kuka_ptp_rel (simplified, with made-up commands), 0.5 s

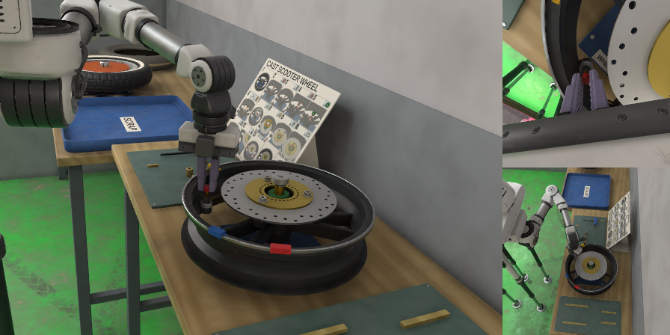R joints -76 106 91 143 81 77 -124, 534 23 118, 0 0 -100, 85 -52 0, 12. Torso joints 648. Base. Camera 249 -801 541, 38 83 -40, 92 -38 8

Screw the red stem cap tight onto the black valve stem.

PTP_REL {A1 0.11, A2 -3.19, A3 -0.99, A4 -0.26, A5 1.04, A6 3.12, A7 57.06}
GRIP(0.0)
